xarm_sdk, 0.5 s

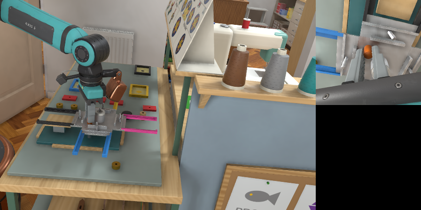R 655 -436 98, 0 0 -100, -26 97 0, 15. Camera 641 -1324 620, 22 86 -46, 97 -19 11
arm.set_servo_cartesian([655.0, -435.9, 97.9, 179.9, -0.1, -165.0])
arm.set_gripper_position(113)

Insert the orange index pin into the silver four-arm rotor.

arm.set_servo_cartesian([655.3, -434.8, 97.3, 179.9, -0.1, -165.0])
arm.set_gripper_position(198)
